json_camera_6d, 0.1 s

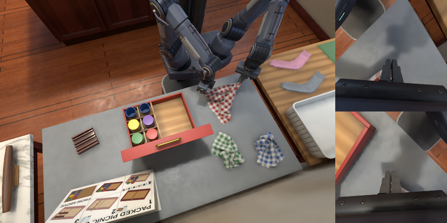R 193 -114 941, 2 38 92, 46 -82 33, 2. L 417 -179 964, 2 38 92, 89 42 -19, 2. Base. Camera 1730, -2 -38 -93
{"right": {"position": [0.193, -0.114, 0.941], "rotation": [-0.888, -0.420, 0.190, 0.460, -0.824, 0.330], "gripper": 0.002}, "left": {"position": [0.417, -0.179, 0.964], "rotation": [0.462, -0.821, 0.334, 0.887, 0.421, -0.192], "gripper": 0.002}, "base": [0.000, 0.000, 0.000]}

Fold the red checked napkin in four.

{"right": {"position": [0.185, -0.126, 0.972], "rotation": [-0.888, -0.419, 0.189, 0.460, -0.825, 0.329], "gripper": 0.000}, "left": {"position": [0.410, -0.191, 0.995], "rotation": [0.463, -0.821, 0.333, 0.886, 0.422, -0.190], "gripper": 0.000}, "base": [0.000, 0.000, 0.000]}
